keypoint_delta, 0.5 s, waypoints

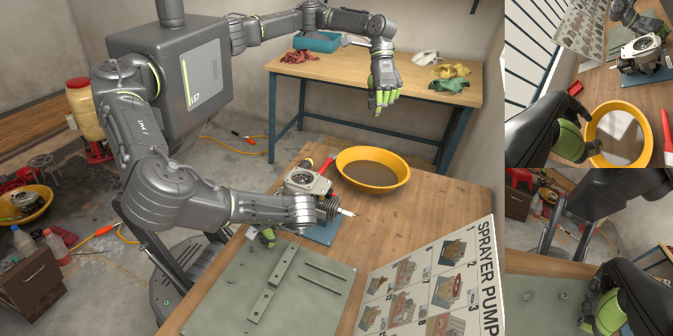R 9 649 560, -5 100 5, -51 -7 86, 10, tips 18 29 106, 18 64 108, 6 44 74, -10 40 66, -21 39 60. L 344 429 852, 0 100 1, -2 -1 100, 19, tips 15 -23 124, 15 -71 126, 6 -43 74, -10 -40 66, -21 -39 60. Base. Camera 1476, -1 60 80, 100 2 0

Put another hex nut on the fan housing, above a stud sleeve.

R500500500495500508505501492t500505500i501491500m500500500r500500500l500500499 L500500500500500504500500495t499500500i500500500m500500500l501500499 B500500500
